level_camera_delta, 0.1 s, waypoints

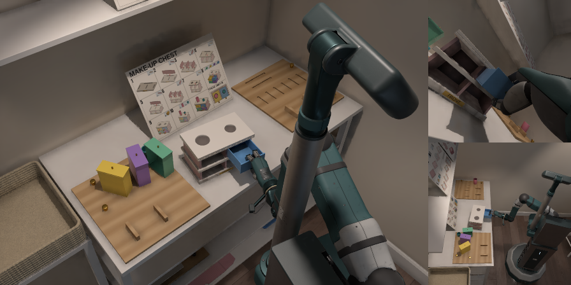R 132 1116 954, -24 60 76, -21 -80 57, 2, tips 17 40 122, 23 59 121, 3 56 115. Base. Camera 1980, 0 73 69, 100 0 0

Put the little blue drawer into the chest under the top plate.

R494500510500501500498t504529485i498487495m502490495 B500500500
